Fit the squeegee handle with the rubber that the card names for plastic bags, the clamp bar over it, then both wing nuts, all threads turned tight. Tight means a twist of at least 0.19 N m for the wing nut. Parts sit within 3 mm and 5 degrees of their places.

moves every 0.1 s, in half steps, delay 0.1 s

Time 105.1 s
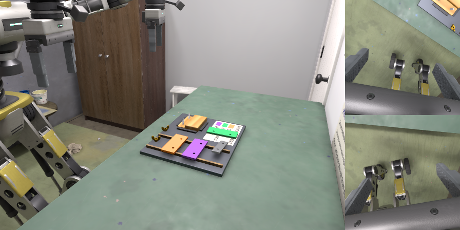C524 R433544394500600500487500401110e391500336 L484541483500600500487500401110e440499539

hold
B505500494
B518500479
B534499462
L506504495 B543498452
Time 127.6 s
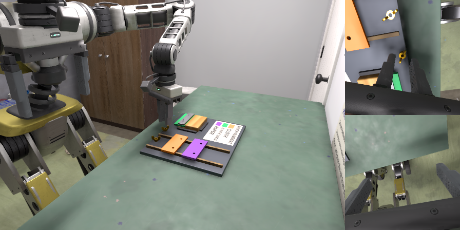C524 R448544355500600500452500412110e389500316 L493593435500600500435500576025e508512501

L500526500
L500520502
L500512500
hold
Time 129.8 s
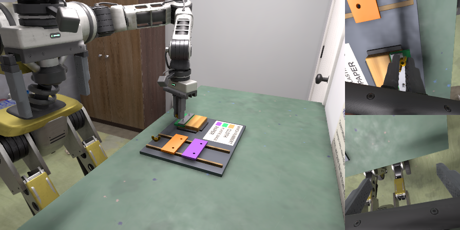C524 R448544355500600500452500413110e389500316 L505590441500600500435500576011e506511509

hold
L509500505
L517502510
L517502510
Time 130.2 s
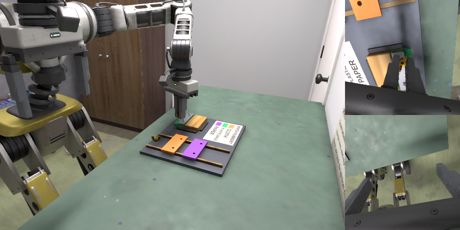C524 R448544355500600500452500412110e389500316 L506590442500600500435500576011e506511510

L511504507
L506504501
L502506500
L500508500
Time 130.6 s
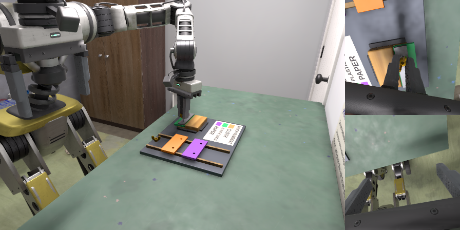C524 R448544355500600500452500412110e389500316 L508591443500600500435500576011e505512511

L500510500
L500512500
L500514500
hold
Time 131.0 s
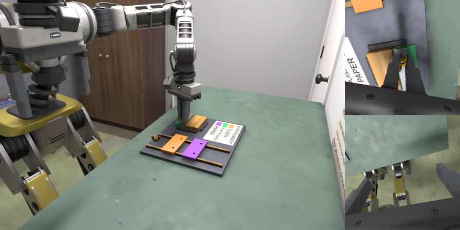C524 R448544355500600500452500412110e389500316 L508593443500600500435500576011e506513511

hold
hold
L500502500500548500500
L500502500500594500500e500496500
L500502500500616500500
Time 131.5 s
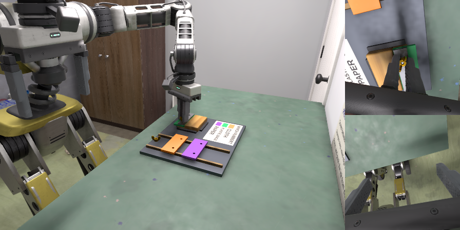C524 R448544355500600500452500412110e389500316 L508594443500600500444500583011e506513511

L500502500500618500500
L500502500500618500500e500494500
L500502500500618500500
L500502500500618500500
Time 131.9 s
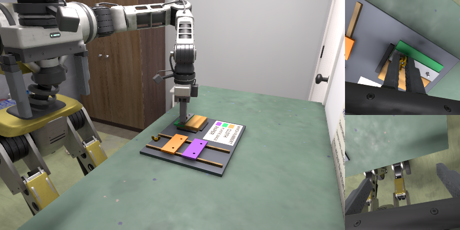C524 R448544355500600500452500412110e389501316 L508594443500600500525500597011e506512510

L500502500500618500500e500496502
L500502500500618500500
L502502500500618500500
L502502500500616500500e500498500
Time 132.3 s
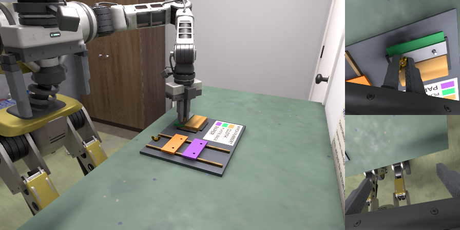C524 R448544355500600500452500412110e389500316 L508594443500600500590500544011e506512510

L502502500500616500500
L502502500500618500500
L502502500500618500500e500496500
L500502500500616500500
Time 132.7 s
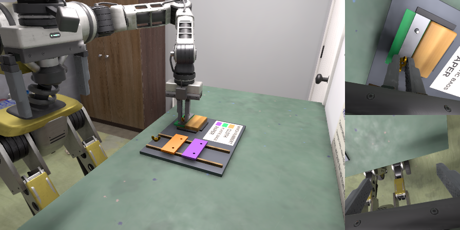C524 R448544355500600500452500412110e389500316 L508594443500600500592500462011e506512510

L500502500500616500500
L500502500500616500500e501496494
L500502500500618500500
L500502500500618500500
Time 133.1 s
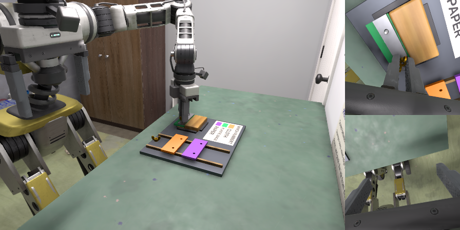C524 R448544355500600500452500412110e389500316 L508594443500600500532500405011e506511510

L500502500500616500500
L500502500500616500500e501496494
L500502500500618500500
L500502500500618500500
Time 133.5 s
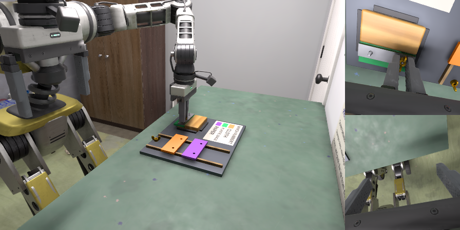C524 R448544355500600500452500412110e389500316 L508594443500600500450500414011e506510510

L500502500500612500500
L500502500500586500500
L500502500500558500524
L500502500500530500500e500494498
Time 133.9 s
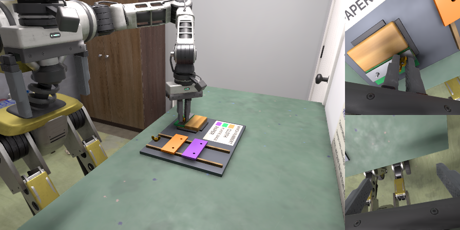C524 R448544355500600500452500412110e389500316 L508594443500600500404500473011e506511509

hold
hold
L500498500500492500500
L500500500500452500500
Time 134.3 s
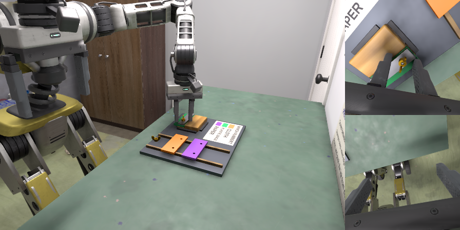C524 R448544355500600500452500412110e389500316 L508594443500600500401500486035e506510509

L500500500500408500500
L500500502500386500500
L500500500500384500500e500498500
L500500500500384500500
